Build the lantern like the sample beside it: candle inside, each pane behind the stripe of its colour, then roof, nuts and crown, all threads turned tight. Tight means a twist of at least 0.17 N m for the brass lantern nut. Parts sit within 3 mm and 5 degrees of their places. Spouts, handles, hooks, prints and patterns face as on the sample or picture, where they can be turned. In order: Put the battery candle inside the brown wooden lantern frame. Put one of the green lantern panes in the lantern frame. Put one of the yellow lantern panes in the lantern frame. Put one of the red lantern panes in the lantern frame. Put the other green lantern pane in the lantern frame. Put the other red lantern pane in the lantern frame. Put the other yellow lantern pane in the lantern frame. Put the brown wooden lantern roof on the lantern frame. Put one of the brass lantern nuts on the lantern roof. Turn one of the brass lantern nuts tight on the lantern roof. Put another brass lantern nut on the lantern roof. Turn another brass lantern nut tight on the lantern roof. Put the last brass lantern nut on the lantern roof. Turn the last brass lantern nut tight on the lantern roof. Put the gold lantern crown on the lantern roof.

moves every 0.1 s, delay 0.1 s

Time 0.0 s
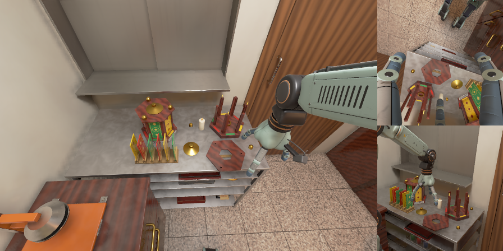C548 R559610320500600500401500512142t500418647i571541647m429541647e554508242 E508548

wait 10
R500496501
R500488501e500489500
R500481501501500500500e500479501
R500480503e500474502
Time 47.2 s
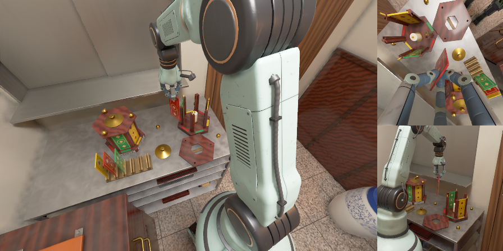C552 R483608383501600502429502430000t500489647i506504646m495504646e519518307 E466551

R533486529501493498500
R522497519500495499500
R509509509500497500500
R502509502
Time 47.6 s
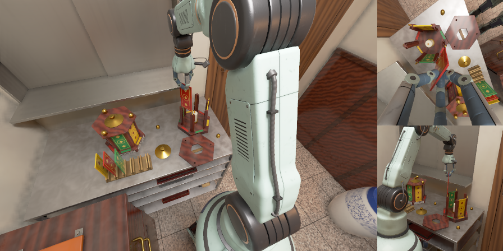C552 R495605393502600502436503424000t500489647i506504646m495504646e522519312 E466551

hold
hold
hold
hold
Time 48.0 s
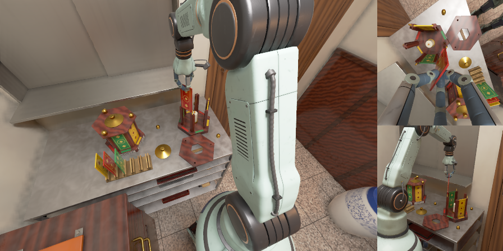C552 R495607393502600503436504423000t500489647i506504646m495504646e523520313 E466551

R500501500501501500500
R500503499502501501500
R501504498501501501500
R501504499501501501500
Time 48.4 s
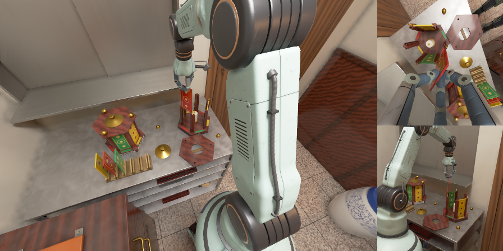C552 R495608393502600504435504424000t500489647i506504646m495504646e523519312 E466551

R500505500
R500505500
R500505500
R500505500
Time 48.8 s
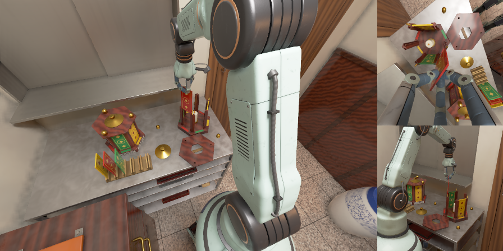C552 R495610393501600505435505424000t500489647i506504646m495504646e523519312 E466551

R500504500
R500502500
hold
hold
R500508500
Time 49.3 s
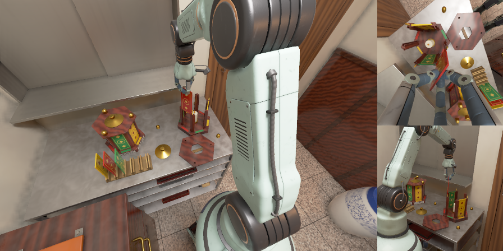C552 R495611393501600505435504424000t500489647i506504646m495504646e523519313 E466551

R500517500
R500527500
R500534500
R500538500
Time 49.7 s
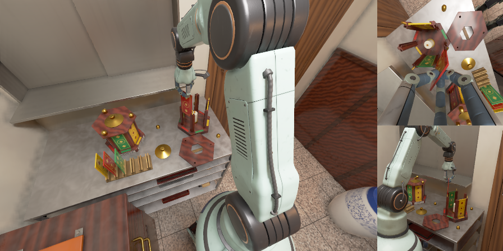C552 R495618393501600505435504424000t500489647i506504646m495504646e522521315 E466551

R500538500
R500537500
R500536500
R500531500
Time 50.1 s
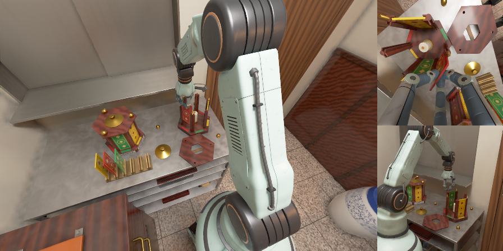C552 R495635393501600505435504424000t500489647i506504646m495504646e520525321 E466551

R501524500
R501516501
R501510501t500511494i488492491m513491491
R500505501t500504498i496497497m505497497
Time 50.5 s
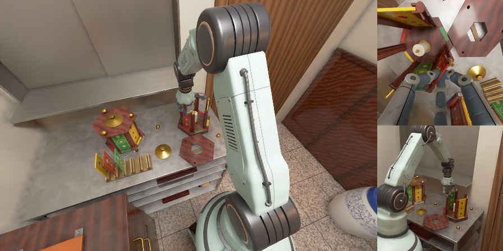C552 R496646393501600505435504424000t500490647i506505646m495505646e518529325 E466551

Rt500499500i501500500m499500500
Rt500496500i502501500m497501500
Rt500495500i504501500m495501500
Rt500493500i507503500m491503500
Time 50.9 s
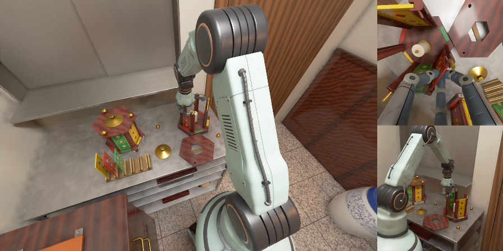C552 R495647393501600505435504424005t500488647i508506647m494506647e518530326 E466551

Rt500497500i508503500m491503500
Ri505502500m493502500
Rt500501500i502500500m498500500
Ri500499500m501499500
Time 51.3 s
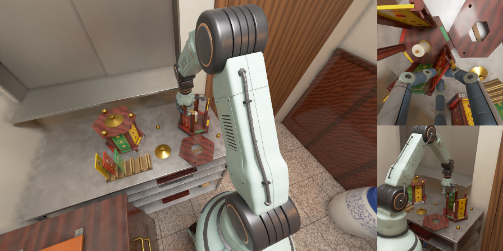C552 R496647393501600505435505424019t500483647i515509647m485509646e518530326 E466551

Ri499499500
hold
hold
R500489499
R499476498
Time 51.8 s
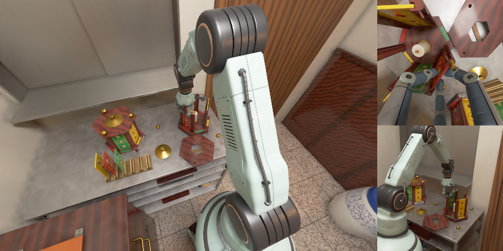C552 R496647393501600505435504424017t500483647i514508647m486508646e518530326 E466551

R493467494500502500500
R485467488500503500500
R473476479499505500500
R463488471499507500500
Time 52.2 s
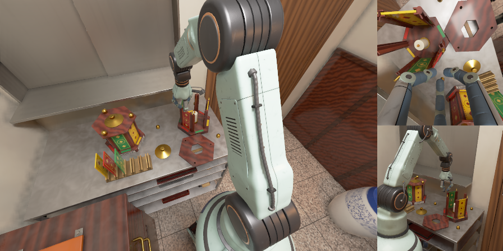C552 R491633389501600505432505427017t500483647i514508646m486508646e519525319 E466551

R458499467499508501500
R458505466499509501500
R458506467499509501500
R457506466499508501500t500499500i501501500m499501500
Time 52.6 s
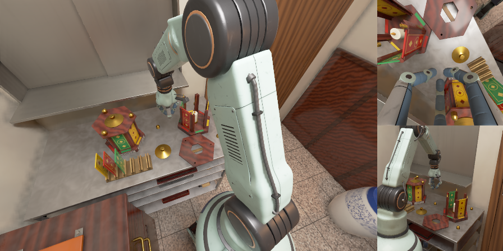C552 R476632377501600504425504434017t500483647i514508646m486508646e513522312 E466551

R457507466499508501500
R459507467499508501500
R459506467499508501500
R458506467499509501500
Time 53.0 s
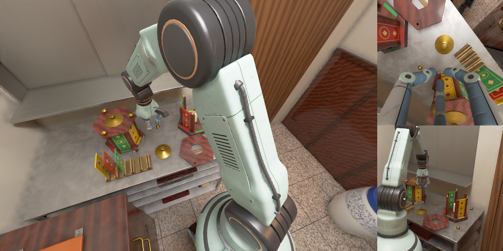C552 R455636360501600503416503446019t500482647i515509647m485509646e506523308 E466551

R458507467499509500500
R458507467499508500500
R458506467499508501500
R458506467499508501500t500499500i501500500m499500500
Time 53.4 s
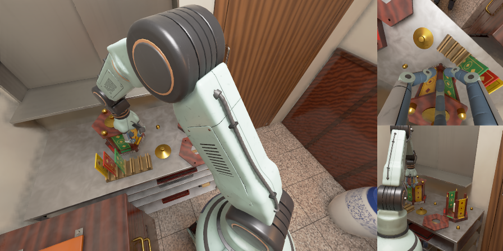C552 R437639345502600502410502457019t500482647i515509647m485509646e496526304 E466551

R459506467499508501500
R462507470499507501500
R472509478499505501500
R485511488499503501500
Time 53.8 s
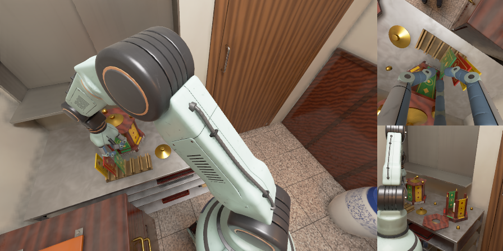C552 R420641331501600501405501467021t500482647i516509647m484509646e486531300 E466551

R494507495
hold
hold
hold
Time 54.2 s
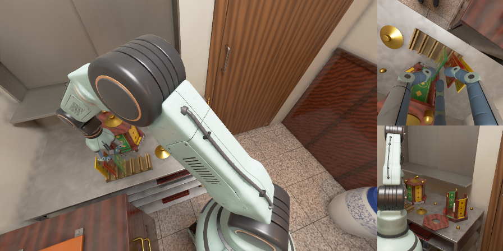C552 R417644329500600500405501469021t500481647i516509647m484509646e483533299 E466551

R500508500
R500516500t500505500i496498500m504498500
R500518500
R500516500t500505500i495498500m504498500
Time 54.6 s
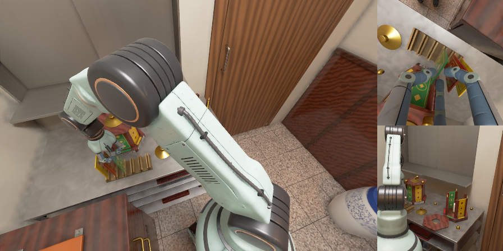C552 R417648329500600500405500469017t500484647i515508647m485508647e482534300 E466551

R501509499t500505500i495498500m504498500
Rt500505500i495497500m504498500
R500500500t500506500i495497500m504497500
Rt500500499i500499499m505497499
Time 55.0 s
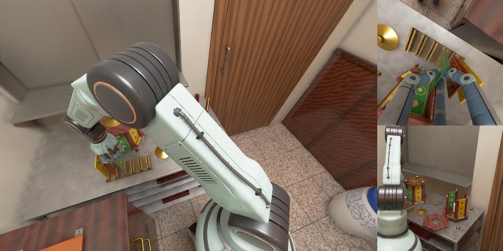C552 R417651329500600500405500469008t500489647i510506647m489507647e481536301 E466551

Rm505496499
Rm506496499
R500499500t500505498i496497498m504497497
R500489500t500511495i489494494m509494493
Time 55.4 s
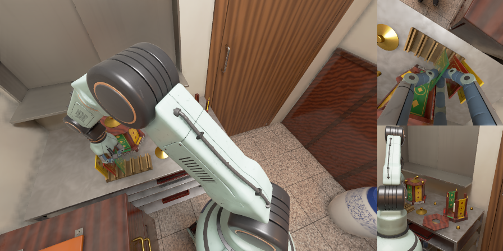C552 R417652329500600500405500469005t500487647i510506646m494505647e480536301 E466551

R501477500t500515493i484490490m514490489
R503462501500501500500t500516492i484490489m516489488
R506453504499503500500t500515492
R514451509499507500500
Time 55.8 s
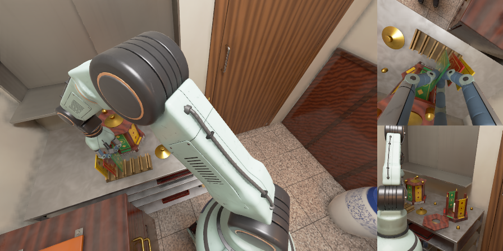C552 R418639329500600500405500470001t500490646i506505645m495505646e484532299 E466551

R522455514500510500500
R531463519500514500500
R538471523499517499500
R542480526499519499500
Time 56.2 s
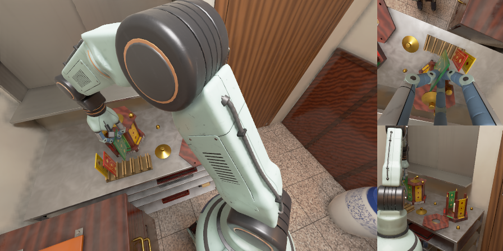C552 R429621336499600500401499487001t500490646i506505645m495505646e496523297 E466551

R544485528500520499500
R544488528500520499500
R544488528500520499500
R544488528500520499500
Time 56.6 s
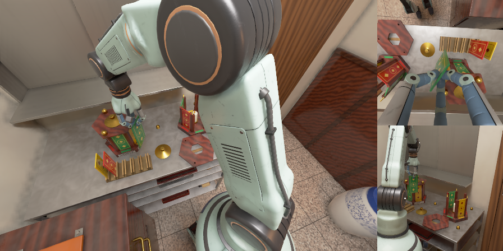C552 R446615347500600499401500514001t500490646i506505645m495505646e508517298 E466551

R545488528499521499500
R545488528499520498500
R545488528500520498500
R545488528500521499500
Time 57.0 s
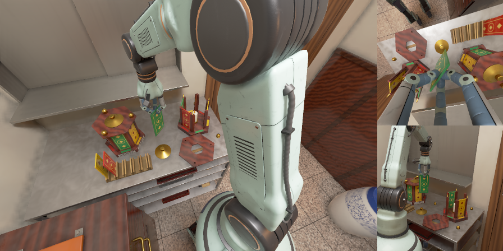C552 R468609361500600497412502547001t500490646i506505645m495505646e517515299 E466551

R545488528500521499500
R545488528500520498500
R544488528500520498500
R544488528500520498500
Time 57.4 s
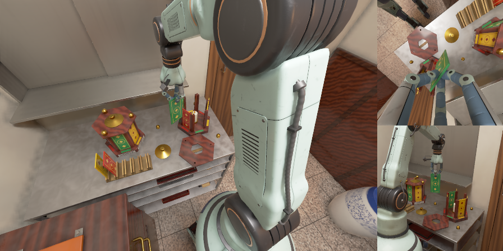C552 R487604373501600497430503572001t500490646i506505645m495505646e523514301 E466551

R545488529500521499500
R544489528500520499500
R541492525500518498500
R530503519500514498500
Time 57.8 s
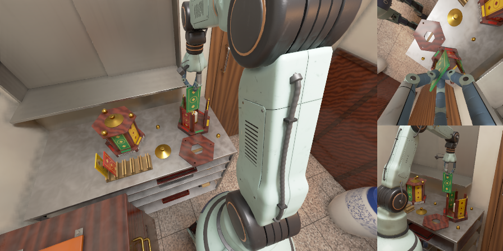C552 R507599386500600496455504589001t500490646i506505645m495505646e527515306 E466551

R518515512500509499500
R509520506
R503519502501501499500
R500511500
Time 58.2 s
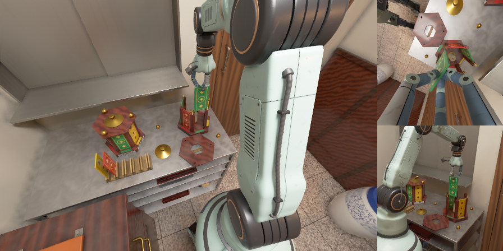C552 R514605391501600495466505594001t500490646i506505645m495505646e529517311 E466551

R500504499500500500500
R500500500
hold
hold
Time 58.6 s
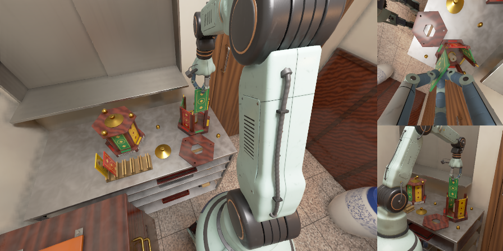C552 R514607391501600496466504594001t500490646i506505645m495505646e529518312 E466551

hold
R500501500
R500503501500500501500
R500505501
R500506501499500501500
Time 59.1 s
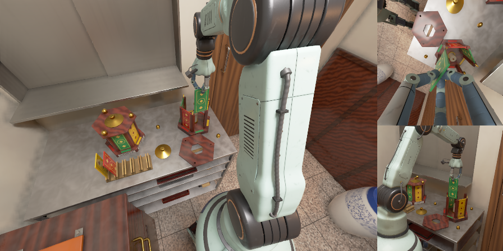C552 R514608391501600496466504594001t500490646i506505645m495505646e529518312 E466551

R499505501
R500505501
R500505500
R500505499
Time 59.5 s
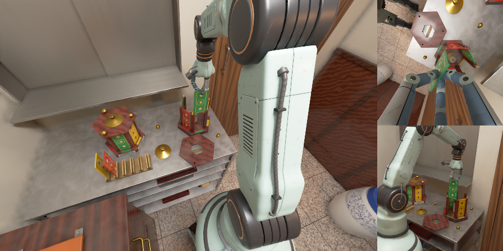C552 R514610391500600495466505594001t500490646i506505645m495505646e529519314 E466551

R500504500
R500502500
hold
hold
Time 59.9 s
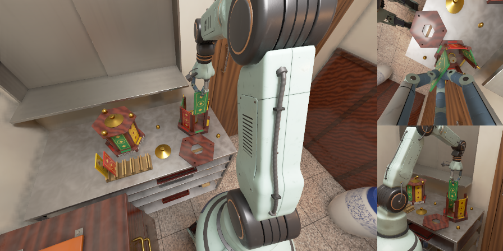C552 R514612391500600495466505594001t500490646i506505645m495505646e529519314 E466551

R500508500
R500517500
R500527500
R500533500
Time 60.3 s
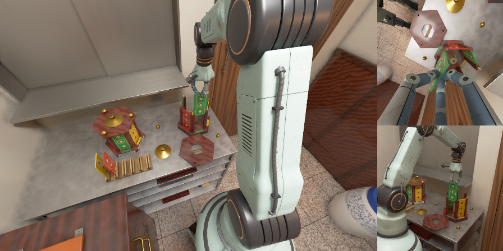C552 R514616391500600495466505594001t500490646i506505645m495505646e529520315 E466551

R500537500
R500538500
R500537500
R500536500
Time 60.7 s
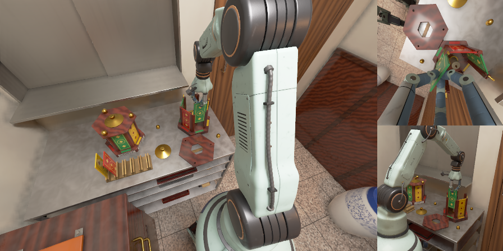C552 R514631391500600495466505594001t500490646i506505645m495505646e528524321 E466551

R500531500
R500524500
R500516500
R500510500t500511495i489492493m512492492
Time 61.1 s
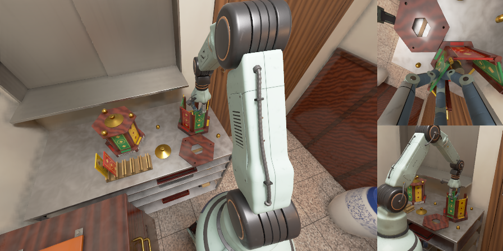C552 R514645391500600495466505594001t500490646i506505645m495505646e526528327 E466551

R500505500t500504499i496497498m504497498
Rt500499500i501501500m499500500
Rt500497500i503502500m497502500
Rt500495499i504502499m496502499
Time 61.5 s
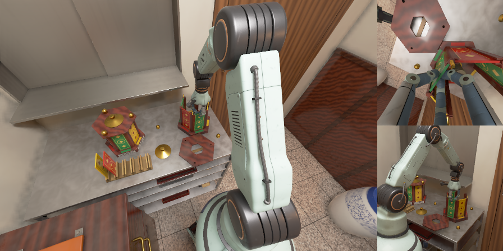C552 R514647391500600495466505594003t500489647i507506646m494506646e526529328 E466551

Rt500495499i505502500m493503500
Ri505501501m493502501
Rt500499500m496501501
hold
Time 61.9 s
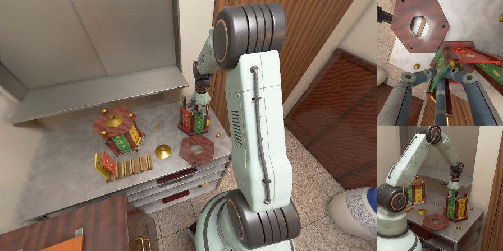C552 R514648391500600495466505594014t500483646i512508645m488508646e526529328 E466551

hold
R500491500
R500479500
R500466500
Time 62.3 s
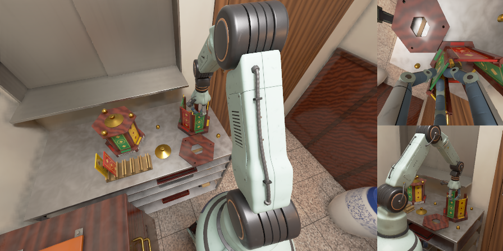C552 R514646391500600495466505594016t500483646i513508646m486508646e526529327 E466551

R500458499
R499452499500499500500m499500500
R497450498
R489451494500496500500
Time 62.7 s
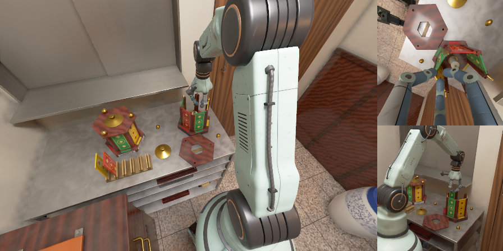C552 R513626391500600495465504594016t500484646i513508646m486508646e528523320 E466551

R481457488500492500500
R470470482500487500500
R461484477500484500500i501501501
R456497475500483501500
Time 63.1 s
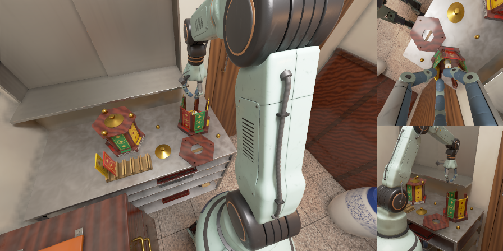C552 R506610386500600496455504589016t500483646i513508646m486508646e527517310 E466551

R455505474500482501500
R457509474500482501500
R456510473500482501500t500499500i501500500
R456510474500482501500
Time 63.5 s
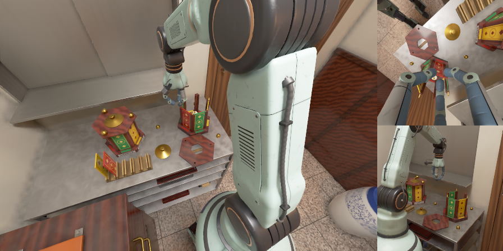C552 R484612373501600497430503572017t500483646i514508647m485508646e522515304 E466551

R456510474500482501500
R456510474500482502500
R456509473500483502500
R456509473500483501500
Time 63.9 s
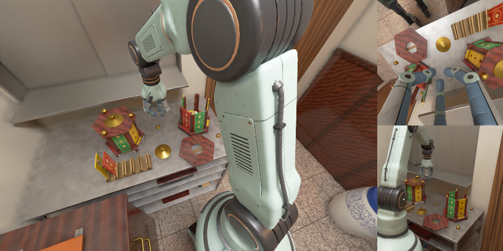C552 R465616361501600498414502550018t500483646i515508647m485508646e516516302 E466551

R456510474500482501500m499501500
R456510474500482501500
R457509475500482501500
R457509474500482501500
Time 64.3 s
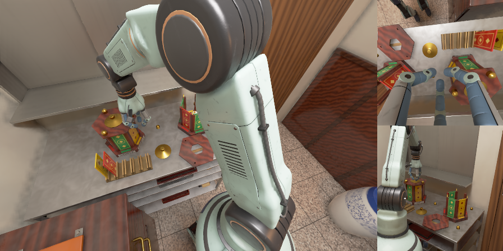C552 R448619351501600498404501529019t500483646i515508647m485509646e507519301 E466551

R456510474500482501500t500499500i501501500
R456510474501483501500
R456510474501483501500
R457510474500482501500
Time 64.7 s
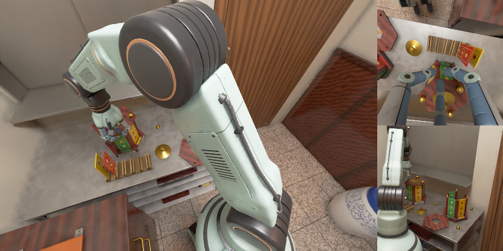C552 R427624338501600500400501499020t500482646i516509647m485509647e496524299 E466551

R458512475500482501500
R465517479500486501500
R472522483500489500500
R481526489500492500500
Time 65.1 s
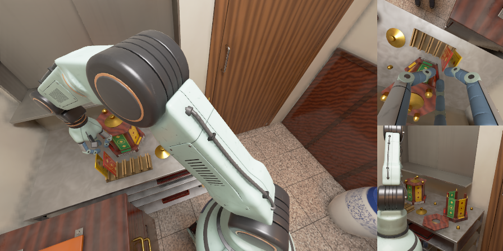C552 R410631328501600500403501475020t500482646i516509647m485509647e485531298 E466551

R489527494500496501500
R496525497500498501500
R499521499
R500512500
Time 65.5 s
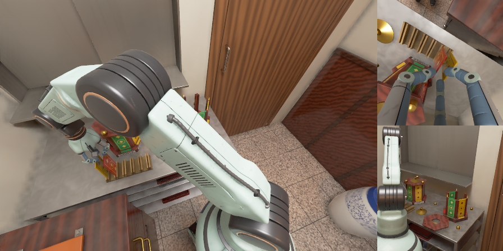C552 R406642325501600500405501469020t500482646i516509647m485509647e478537298 E466551

hold
hold
hold
R500508500
R500516500t500504500i495497500m504497500
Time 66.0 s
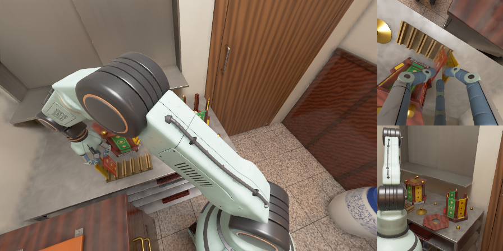C552 R406644325500600500405500469020t500482646i516509647m485509647e477538298 E466551

R500518500
R500514500t500504500i495497500m504497500
R500509500t500504500i495497499m505497500
Rt500504500i495497500
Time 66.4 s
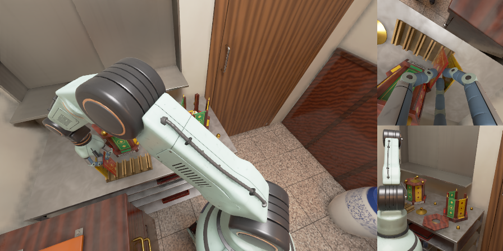C552 R406651325500600500405500469012t500486646i512507647m488507647e475541299 E466551

Rt500505500i495497500m505497500
Rt500499500i500500499m505497500
Ri501500499m506497499
Rt500507496i492495495m507495495
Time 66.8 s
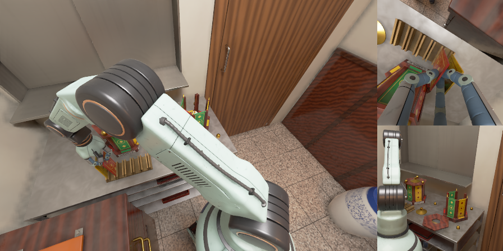C552 R406651325500600500405500469005t500488647i508505647m492505648e474542299 E466551

R500499500t500513494i485491492m512493491
R500491500t500517492i481489488m515490488
R500480500
R501467500t500514493m516490488
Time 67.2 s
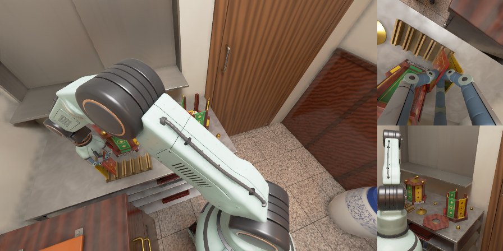C552 R406651325500600500405500469001t500489646i506504646m494504646e475541299 E466551

R501457500
R500451500
R501448501
R505449504
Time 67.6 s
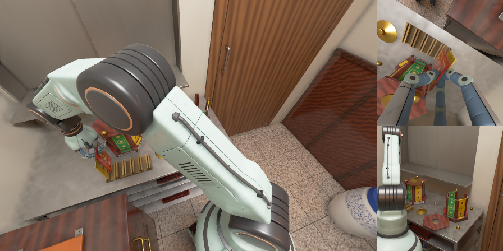C552 R406632325500600500405500469000t500489646i506504646m495504646e480534297 E466551

R510452508500499500500
R519457516500497500500
R528466523500496500500
R534478529500495499500
